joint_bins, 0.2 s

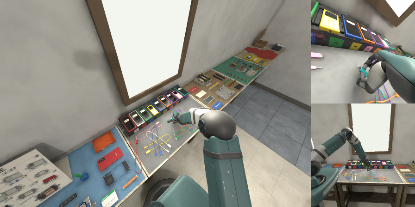R joints -54 53 98 -8 10, 400 510 34, -8 6 -100, 68 73 -1, 2, tips 17 35 104, 19 59 107, 7 45 62. Torso joints 698. Base. Head 52 50. Camera -13 234 825, 40 51 -77, 79 -62 0

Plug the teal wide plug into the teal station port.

133 113 140 129 152 0 128 127 129 128 128 128 128 128 128 128 128 128 128 128 128
